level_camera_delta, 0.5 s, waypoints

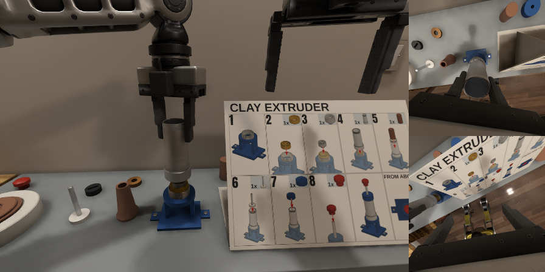R 155 11 237, 0 100 0, 98 0 -21, 110. L -57 107 306, 0 100 0, 95 0 -32, 47. Base. Head 12 20. Camera 319, 0 35 94, 100 0 0

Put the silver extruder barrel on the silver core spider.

R500500500 L500511501500500500490 B500500500
